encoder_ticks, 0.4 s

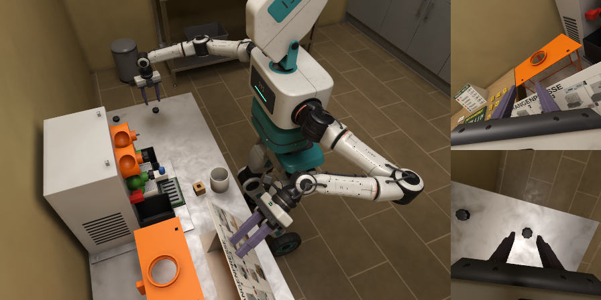R joints 68 55 -75 46 83 -79 -108, 515 -561 82, 0 0 -100, -99 -13 0, 58. L joints 100 116 -94 138 48 -51 -164, 435 494 349, 84 23 -50, -6 -86 -50, 52. Torso joints 362. Base. Camera 598 834 1190, -23 -62 -75, -94 34 0
2821,2679,1197,2567,2994,1149,817,58,3183,3364,977,3615,2590,1466,183,52,362,0,0,2048

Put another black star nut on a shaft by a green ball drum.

2805,2671,1199,2555,2995,1165,817,58,3183,3363,977,3615,2590,1465,184,52,362,0,0,2048
